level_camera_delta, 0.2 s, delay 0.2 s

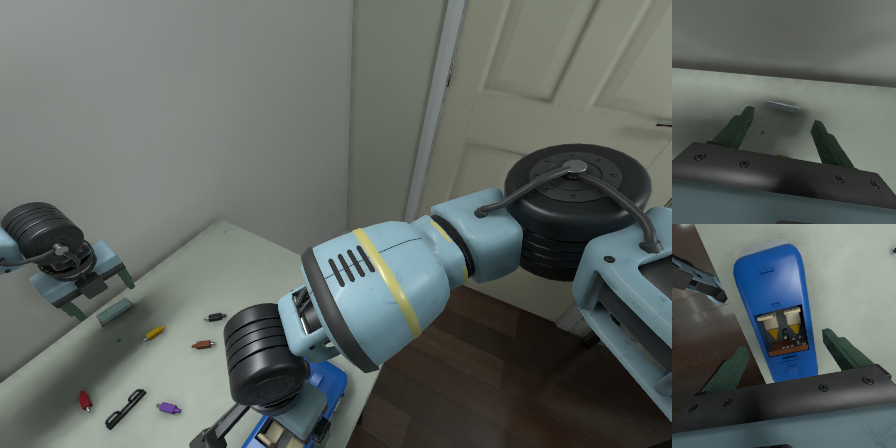R -69 496 135, 1 100 1, -85 0 52, 102. L -455 503 341, -16 98 14, 62 -1 78, 80. Base. Head 0 42. Camera 574, 0 67 74, 100 0 0

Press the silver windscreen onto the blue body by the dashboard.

R500499500500500500500 L500503500 B500500500
